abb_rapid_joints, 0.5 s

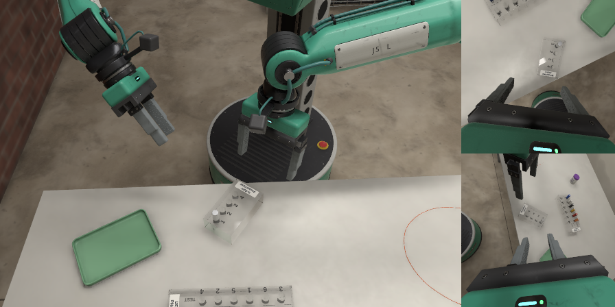R joints 84 8 -80 70 -77 61 -73, 667 164 194, 0 66 -75, 77 48 42, 40. L joints 116 59 -122 112 88 -70 53, 572 335 142, 20 2 -98, 3 -100 -1, 100. Torso joints 586. Camera 951 566 706, -48 -41 -77, -61 79 -4
T_ROB_R: MoveAbsJ [84.4,8.1,-79.6,70.3,-77.1,61.1,-72.9], vmax, fine, tool0;
T_ROB_R: g_MoveTo 39.9;
T_ROB_L: MoveAbsJ [115.7,59.5,-121.8,112.5,88.1,-69.9,53.3], vmax, fine, tool0;
T_ROB_L: g_MoveTo 100.0;
Set_torso [585.5];

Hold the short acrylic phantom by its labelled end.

T_ROB_R: MoveAbsJ [75.2,5.1,-75.5,65.3,-73.3,50.1,-67.6], vmax, fine, tool0;
T_ROB_L: MoveAbsJ [110.1,54.8,-123.7,112.2,80.3,-62.5,61.5], vmax, fine, tool0;
Set_torso [586.4];
